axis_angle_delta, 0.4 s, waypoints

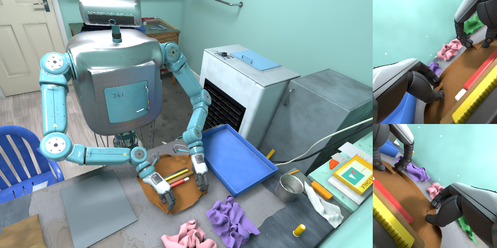R 562 -17 23, 40 8 -91, 90 19 40, 27, tips 15 26 124, 21 68 125, 4 69 125. L 559 145 24, 40 -9 -91, -89 19 -41, 26, tips 15 -26 124, 21 -67 126, 4 -67 126. Base. Camera 945 -253 814, -62 46 -64, 53 84 9

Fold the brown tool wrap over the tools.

right position: 0.9 0.1 -0.2; gripper: 0.0; thumb: 0.2 2.4 -0.8; index: -0.1 -1.5 -0.4; middle: 0.0 -0.7 -0.2
left position: 0.8 -0.1 -0.2; gripper: 1.5; thumb: 0.1 -0.5 -0.1; index: 0.0 0.6 -0.1; middle: 0.0 0.4 -0.1
base: 0.0 0.0 0.0
